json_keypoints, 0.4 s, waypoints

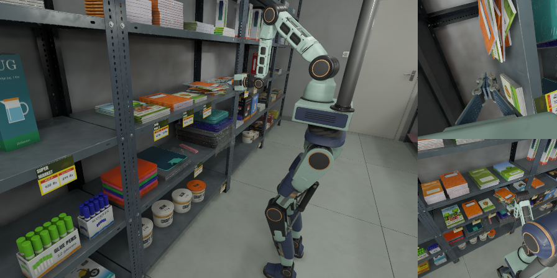R 635 -147 1045, 99 -4 -13, -13 1 -99, 0. Base. Camera -66 1200 1263, 45 -81 -38, -86 -51 5
{"arm": {"points": [516.4, -142.7, 1060.7, 636.6, -147.0, 1055.2, 634.0, -146.9, 1035.3]}, "base": [0.0, 0.0, 0.000]}

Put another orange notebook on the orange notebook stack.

{"arm": {"points": [519.3, -261.5, 1110.4, 638.8, -274.4, 1103.4, 636.0, -274.2, 1083.5]}, "base": [0.1, -0.2, 0.000]}
